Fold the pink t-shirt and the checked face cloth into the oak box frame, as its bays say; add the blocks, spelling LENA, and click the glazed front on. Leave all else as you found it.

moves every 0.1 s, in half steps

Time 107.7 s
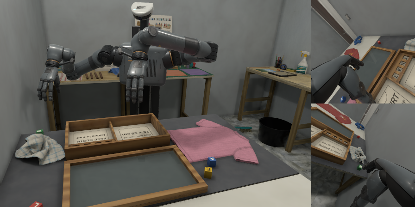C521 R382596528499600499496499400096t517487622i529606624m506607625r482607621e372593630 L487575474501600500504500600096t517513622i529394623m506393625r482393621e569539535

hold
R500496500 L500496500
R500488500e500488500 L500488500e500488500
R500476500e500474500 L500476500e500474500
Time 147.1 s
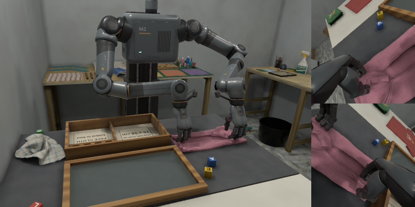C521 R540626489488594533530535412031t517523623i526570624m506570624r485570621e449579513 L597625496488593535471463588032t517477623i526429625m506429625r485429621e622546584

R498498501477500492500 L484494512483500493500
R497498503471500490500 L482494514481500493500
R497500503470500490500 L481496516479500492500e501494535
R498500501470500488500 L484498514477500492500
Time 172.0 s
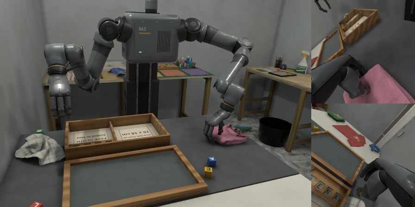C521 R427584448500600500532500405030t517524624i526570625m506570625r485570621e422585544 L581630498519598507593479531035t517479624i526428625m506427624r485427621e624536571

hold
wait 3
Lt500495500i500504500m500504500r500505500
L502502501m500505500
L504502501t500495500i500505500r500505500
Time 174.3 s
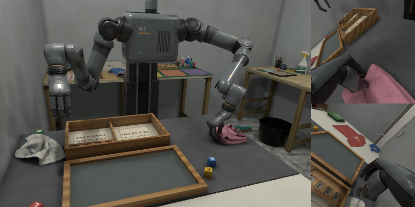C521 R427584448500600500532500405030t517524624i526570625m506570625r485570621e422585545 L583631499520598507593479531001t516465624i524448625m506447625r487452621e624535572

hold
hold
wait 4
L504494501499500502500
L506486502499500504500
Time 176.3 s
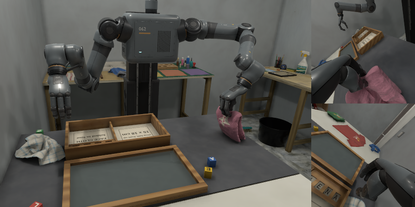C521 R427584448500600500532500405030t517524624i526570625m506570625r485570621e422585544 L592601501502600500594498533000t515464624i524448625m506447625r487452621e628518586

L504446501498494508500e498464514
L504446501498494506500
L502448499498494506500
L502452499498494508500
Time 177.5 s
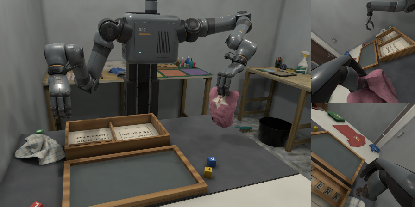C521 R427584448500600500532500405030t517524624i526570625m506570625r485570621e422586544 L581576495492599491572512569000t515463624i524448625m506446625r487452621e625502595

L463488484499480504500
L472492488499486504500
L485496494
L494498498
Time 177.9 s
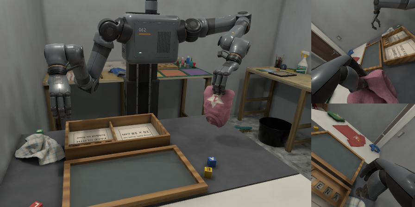C521 R427584448500600500532500405030t517524624i526570625m506570625r485570621e422586544 L576574493491599490566513574000t514463624i524448625m506446626r487452621e626503594

hold
hold
hold
hold
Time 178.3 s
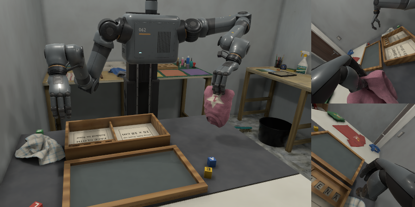C521 R427584448500600500532500405030t517524624i526570625m506570625r485570621e422586544 L576574493491599490566514574000t514463624i524448625m506446626r487452621e626503594

hold
hold
hold
hold
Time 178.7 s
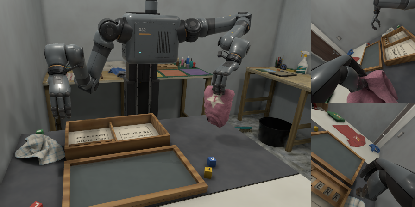C521 R427584448500600500532500405030t517524624i526570625m506570625r485570621e422586544 L576574493491599490566514574000t514463624i524448625m506446626r487452621e626503594

hold
hold
hold
hold
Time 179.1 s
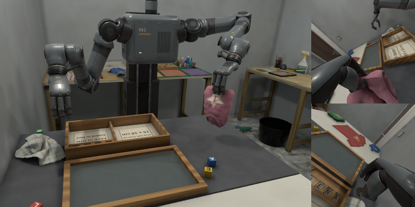C521 R427584448500600500532500405030t517524624i526570625m506570625r485570621e422586544 L576574493491599490566514574000t514463624i524448625m506446626r487452621e626503594

hold
hold
hold
hold
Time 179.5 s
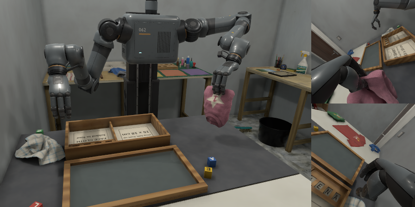C521 R427584448500600500532500405030t517524624i526570625m506570625r485570621e422586544 L576574493491599490566514574000t514463624i524448625m506446626r487452621e626503594

hold
hold
hold
hold
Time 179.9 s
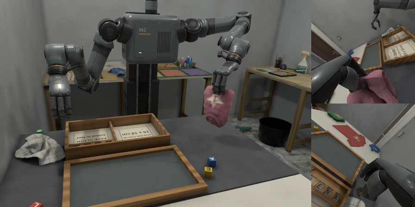C521 R427584448500600500532500405030t517524624i526570625m506570625r485570621e422586544 L576574493491599490566514574000t514463624i524448625m506446626r487452621e626503594

hold
hold
hold
hold
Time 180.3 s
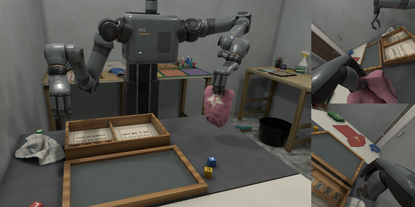C521 R427584448500600500532500405030t517524624i526570625m506570625r485570621e422586544 L576574493491599490566514574000t514463624i524448625m506446626r487452621e626503594

hold
hold
L493500494498494499500
L485498488498490501500
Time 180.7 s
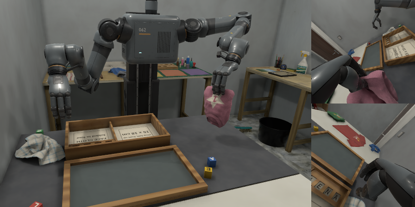C521 R427584448500600500532500405030t517524624i526570625m506570625r485570621e422586544 L575574492491599489564514576000t514463624i524448625m506446626r487452621e626503594

L474496481498484501500
L465496474498480501500
L458496470495476503500
L455496467495474503500
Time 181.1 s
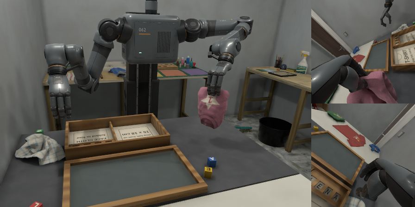C521 R427584448500600500532500405030t517524624i526570625m506570625r485570621e422586544 L567573486492599486551516585000t514463624i524448625m506446626r487452621e627509590

L453494465495472503500
L454494463495472503500
L453496465495472503500
L453496465493472502500
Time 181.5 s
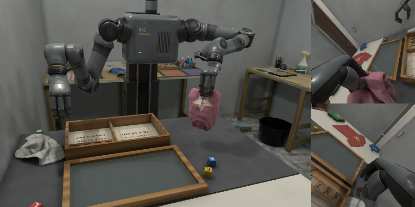C521 R427584448500600500532500405030t517524624i526570625m506570625r485570621e422586544 L557573479494598481532520593000t514463624i524448625m506446626r487452621e627524580

L453496465494470500500
L453498467496472501500
L451500466496474501500
L451500466496476501500
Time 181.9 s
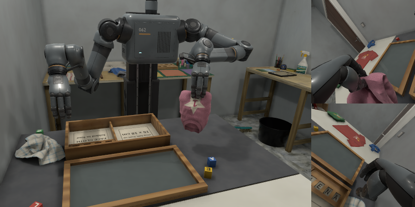C521 R427584448500600500532500405030t517524624i526570625m506570625r485570621e422586544 L547572471497597477512524596000t513463623i524448625m506446626r487452621e622539566

L451500466496480501500e458538431
L449500466496482499500e458528433
L448500468496484499500
L448500468498484499500
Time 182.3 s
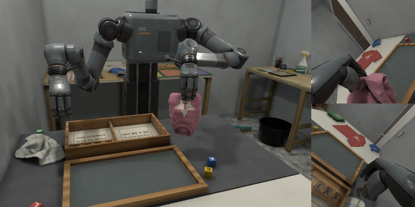C521 R427584448500600500532500405030t517524624i526570625m506570625r485570621e422585544 L537572464500597474501526597000t513463623i524448625m506446626r487452621e612547551

L449500466498484499500
L447502465496484501500
L448500468496482501500
L450500468498482499500
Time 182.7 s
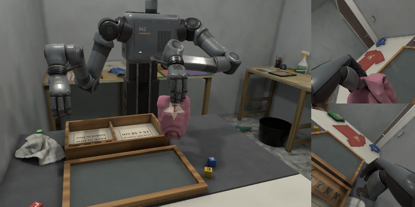C521 R427584448500600500532500405030t517524624i526570625m506570625r485570621e422585544 L525572456504596472487528595000t513462623i524448625m506446626r487452621e599551539

L452502471498484499500e442500452
L452502471496484499500e443498456
L453502473496484499500e442500462
L457506476496486499500e444502469
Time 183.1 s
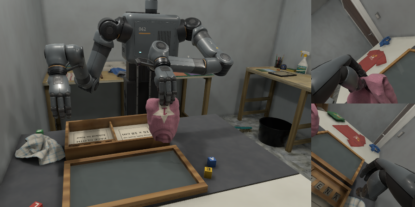C521 R427584448500600500532500405030t517524624i526570625m506570625r485570621e422585544 L516573450508595471477530592000t513462623i524448625m506446626r487452621e586551529

L462518480496488499500e452504479
L469526484494492498500e462506486
L476528490496494499500
L484522492498496501500t507472488
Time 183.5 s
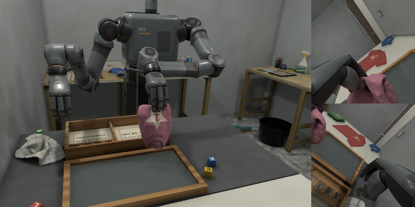C521 R427584448500600500532500405030t517524624i526570625m506570625r485570621e422585544 L509578447511594468471533590000t513462623i524448625m506446626r487452621e577553525

hold
L498502499498500499500
hold
hold
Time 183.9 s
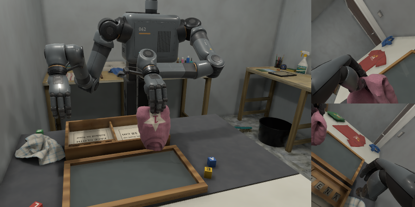C521 R427584448500600500532500405030t517524624i526570625m506570625r485570621e422585544 L508579446511594467470535589000t513462623i524448625m506446626r487452621e575553525

hold
hold
hold
hold
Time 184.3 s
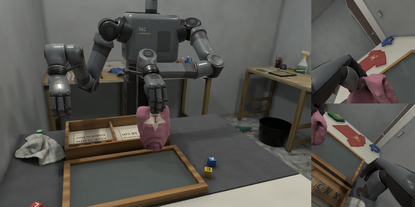C521 R427584448500600500532500405030t517524624i526570625m506570625r485570621e422585544 L508579446511594467470535589000t513462623i524448625m506446626r487452621e576553525

hold
hold
hold
hold
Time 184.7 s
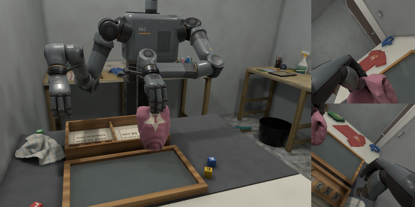C521 R427584448500600500532500405030t517524624i526570625m506570625r485570621e422585544 L508579446511594467470535589000t513462623i524448625m506446626r487452621e576553525

hold
hold
hold
hold
hold
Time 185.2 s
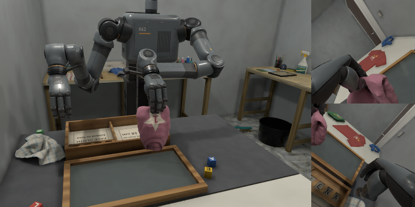C521 R427584448500600500532500405030t517524624i526570625m506570625r485570621e422585544 L508579446511594467470535589000t513462623i524448625m506446626r487452621e576553525

L505492505506500502500
L510482509511500505500
L517474515517500507500
L522470520521500508500
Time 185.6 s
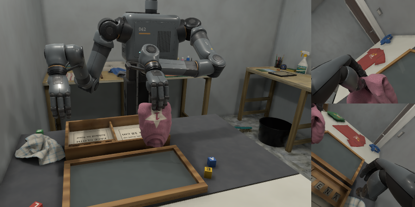C521 R427584448500600500532500405030t517524624i526570625m506570625r485570621e422585544 L510576448508596475469527591000t513462623i524448625m506446626r487452621e577553526

L525474523527500509500
L528482526529500510500
L532490529530500510500
L533494531531500508500e518500509
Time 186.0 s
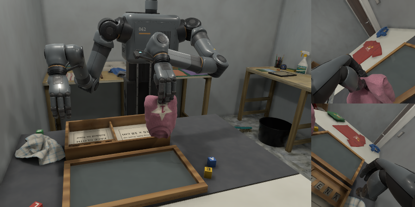C521 R427584448500600500532500405030t517524624i526570625m506570625r485570621e422585544 L516572454501600495468505595000t513462623i524449625m506446626r487452621e580553527

L533498533531500508500e518500509
L534498534529500510500
L534498536529500510500
L534500536530500510500e524498512
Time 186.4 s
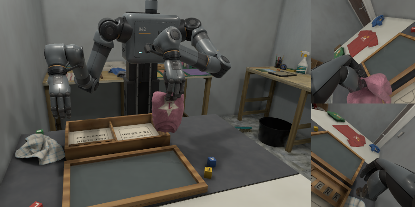C521 R427584448500600500532500405030t517524624i526570625m506570625r485570621e422585544 L523572463494598517469482593000t513463623i524449625m506446626r487452621e584554530

L535500538530500510500e535484509
L537500539530500510500e539480510
L533500538529500510500e536480512
L530500535525500509500e534478511
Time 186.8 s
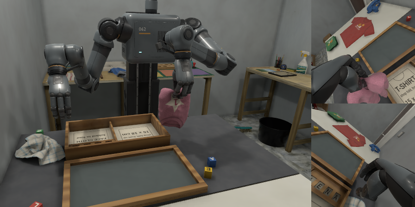C521 R427584448500600500532500405030t517524624i526570625m506570625r485570621e422585544 L530572472487592538471460587000t513463623i524449625m506446626r487452621e592551532

L524500527519502505500e529482510
L518498519514502504500e521486508
L510498511508500502500e512492503
hold
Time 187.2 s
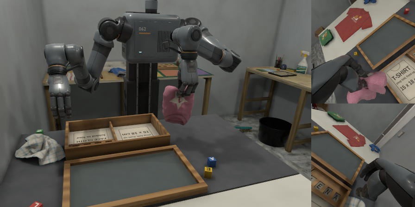C521 R427584448500600500532500405030t517524624i526570625m506570625r485570621e422585544 L534572476484587547473451583000t513463623i524449625m506446626r487452621e597548534

hold
hold
hold
hold
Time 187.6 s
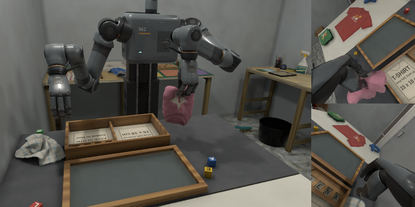C521 R427584448500600500532500405030t517524624i526570625m506570625r485570621e422585544 L534572477484587547472450582000t513463623i524449625m506446626r487452621e597548534

hold
hold
hold
hold
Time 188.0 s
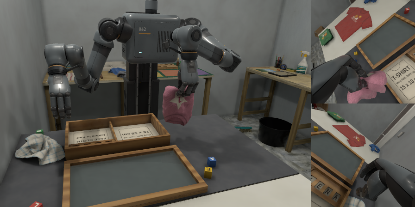C521 R427584448500600500532500405030t517524624i526570625m506570625r485570621e422585544 L534572477484587547472450582000t513463623i524449625m506446626r487452621e597548534

L500500500
hold
hold
hold
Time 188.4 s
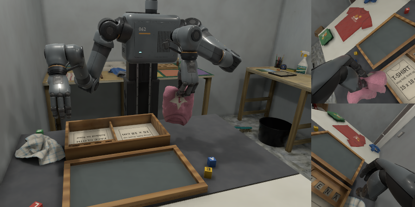C521 R427584448500600500532500405030t517524624i526570625m506570625r485570621e422585544 L534572476484587547472450582000t513463623i524449625m506446626r487452621e597548534

hold
hold
hold
hold
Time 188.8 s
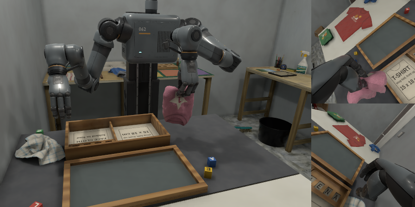C521 R427584448500600500532500405030t517524624i526570625m506570625r485570621e422585544 L534572476484587547472450582000t513463623i524449625m506446626r487452621e597548534

hold
hold
L506500508498500499500e511494507
L512500516496500499500e525488515
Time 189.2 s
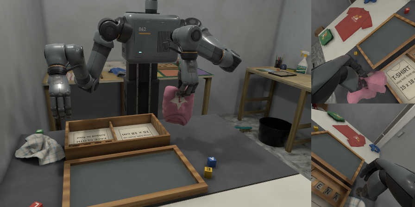C521 R427584448500600500532500405030t517524624i526570625m506570625r485570621e422585544 L534572477485587547472451582000t513463623i524449625m506446626r487452621e598548535

L519500524492500498500e539482525
L523502529488500497500e544478530
L528504534489500495500e544486538
L532506537489500495500
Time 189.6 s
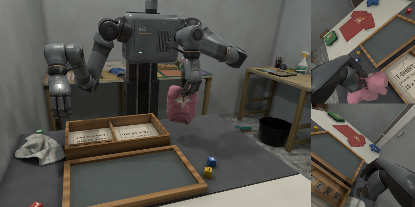C521 R427584448500600500532500405030t517524624i526570625m506570625r485570621e422585544 L539572483487591540471458586000t513463623i524449625m506446626r487452621e606544541

L532508535487500494500
L533508533486500496500
L531510533486500496500
L533512533487500494500
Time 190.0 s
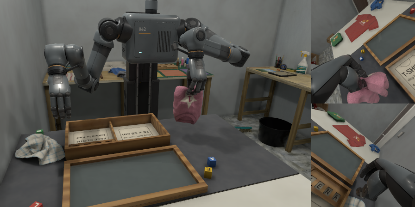C521 R427584448500600500532500405030t517524624i526570625m506570625r485570621e422585544 L546574490489595531470468590000t513462623i524449625m506446626r487452621e614545552

L533514531487500494500
L532514529487500494500e523504560
L530516527489500495500e491562564
L532518527490502497500e434644578
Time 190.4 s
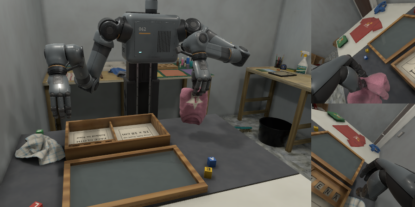C521 R427584448500600500532500405030t517524624i526570625m506570625r485570621e422585544 L553577496493598521469478593000t513462623i524449625m506446626r487452621e617550565

L538526529492500498500e394668590
L540532529493496496500e385634590
L531534525493496494500e419576574
L521534514495498495500e460532556
